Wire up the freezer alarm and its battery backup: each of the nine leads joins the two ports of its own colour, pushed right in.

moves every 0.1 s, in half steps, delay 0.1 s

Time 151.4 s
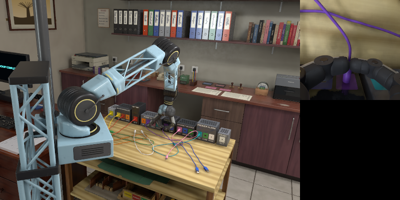C517 R531675652489599502408489538000t500488659i530602673m500509661r470597676e521532564

R511498526i500497501r500499500
R507498519t500512491i500504498m500480486r500506497
R505498509t500501497i500515490m500496495r500520489
R501498504t500494499i500522485m500508499r500520488
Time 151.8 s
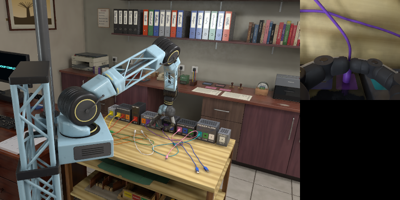C517 R531675652489599503408489537000t500487659i530605671m500508660r470602673e521531564

R500498500t500492500i500519486m500510500r500517489
R499494498t500492500m500511501r500514489
R499494498t500494500m500505501
Rt500498500m500501500
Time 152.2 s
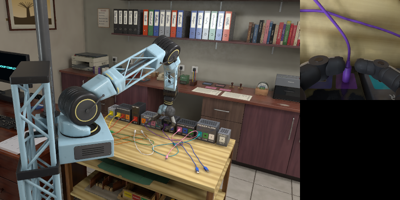C517 R530674652489599503408489537016t500479658i530624658m500518660r470622659e520530563

Rt500501500i500501499
hold
hold
R499492498
R499482496t500498500m500502500
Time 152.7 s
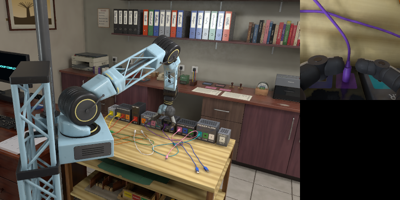C517 R530674652489599503408489537015t500480658i530625657m500518660r470624657e520530563

R498468492t500497500
R498458484500504500500m500502500
R503454472500512500500
R509456456500522500500
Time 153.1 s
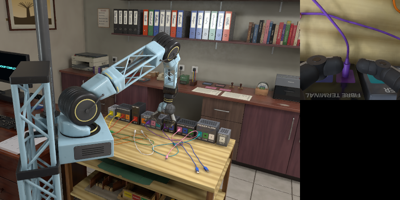C517 R530667650489599504409489539019t500478658i530625657m500520660r470624657e519522559

R516464444500534500500
R520474436500542500500
R527484426498548499500
R533490416498554501500
